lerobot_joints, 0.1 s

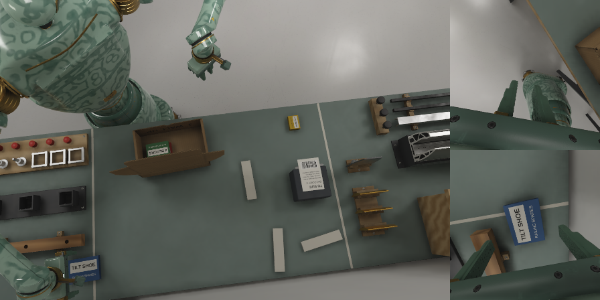R joints 92 58 -82 65 120 -107 -14, 566 -485 96, 1 1 -100, 81 -58 0, 110. L joints 87 70 -72 130 129 -119 100, 391 296 142, 1 0 -100, 2 -100 0, 26. Torso joints 263. Base. Camera 823 -43 1160, -18 17 -97, 71 70 0
{"right_j1.pos": 91.8, "right_j2.pos": 58.1, "right_j3.pos": -82.0, "right_j4.pos": 65.1, "right_j5.pos": 119.8, "right_j6.pos": -106.6, "right_j7.pos": -14.0, "right_grip.pos": 100, "left_j1.pos": 86.8, "left_j2.pos": 70.3, "left_j3.pos": -72.3, "left_j4.pos": 130.2, "left_j5.pos": 129.1, "left_j6.pos": -118.8, "left_j7.pos": 100.3, "left_grip.pos": 23, "t1.pos": 263.1, "forward.pos": 0.0, "left.pos": 0.0, "turn_left.pos": 0.0}

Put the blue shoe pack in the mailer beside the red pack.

{"right_j1.pos": 88.7, "right_j2.pos": 57.6, "right_j3.pos": -84.5, "right_j4.pos": 63.6, "right_j5.pos": 117.0, "right_j6.pos": -98.9, "right_j7.pos": -18.4, "right_grip.pos": 100, "left_j1.pos": 86.9, "left_j2.pos": 70.4, "left_j3.pos": -72.2, "left_j4.pos": 130.3, "left_j5.pos": 129.3, "left_j6.pos": -118.9, "left_j7.pos": 100.3, "left_grip.pos": 23, "t1.pos": 262.5, "forward.pos": 0.0, "left.pos": -0.3, "turn_left.pos": 0.0}
